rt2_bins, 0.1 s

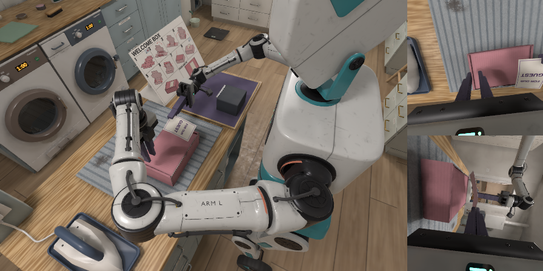R 524 -40 142, 4 100 -7, 0 7 100, 0. L 509 155 142, 0 1 -100, -5 -100 -1, 20. Base. Camera 159 460 791, 25 -56 -79, -92 -38 -2

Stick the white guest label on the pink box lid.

0 131 140 122 127 128 129 255 129 122 128 128 128 128 215 128 128 128
